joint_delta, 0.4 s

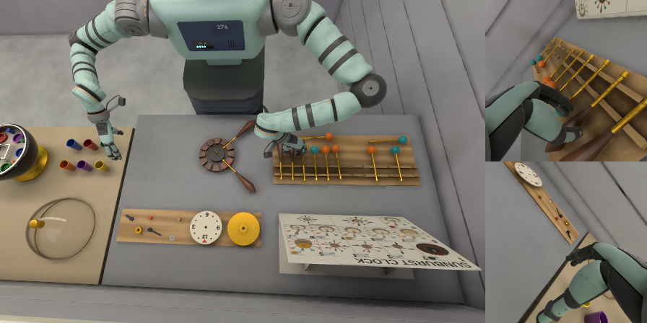R joints -10 61 13 135 72 -81 49, 380 -363 840, 0 -1 -100, 99 11 0, 81, tips 13 -10 103, 18 89 104, 3 90 105. L joints 70 60 -86 124 115 -140 -131, 372 267 777, 0 0 -100, 1 -100 0, 26, tips 12 -20 104, 20 -58 105, 5 -59 105. Torso joints 198. Base. Camera 731 146 1619, -35 -7 -93, -4 100 -6

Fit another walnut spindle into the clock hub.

R501500499500500499501500 L480492504487475506490501t500500500i500501500m500500500 B500500500
